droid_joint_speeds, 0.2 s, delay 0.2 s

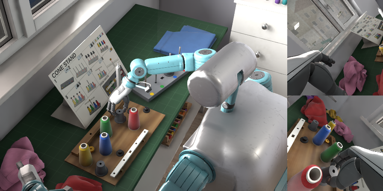R joints 83 28 -80 73 89 -52 -26, 606 -81 816, 0 0 -100, 42 91 0, 26, tips 15 26 124, 24 67 125, 7 66 125. L joints 24 52 28 105 76 -80 -18, 515 459 996, 34 -14 -93, -88 31 -36, 96, tips 15 12 123, 21 -106 124, 4 -106 125. Torso joints 225. Base. Camera -173 812 2034, 43 -59 -69, -81 -59 0

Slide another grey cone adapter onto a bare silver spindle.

[0.00, 0.00, 0.00, 0.00, 0.00, 0.00, 0.00, 0.89, 0.000, 0.000, 0.000, 0.000, 0.000, 0.000, 0.000, 0.000, 0.000, 0.00, 0.00, 0.00, 0.00, 0.00, 0.00, 0.00, 0.00, 0.000, 0.000, 0.000, 0.000, 0.000, 0.000, 0.000, 0.000, 0.000, 0.000, 0.000, 0.000, 0.00]
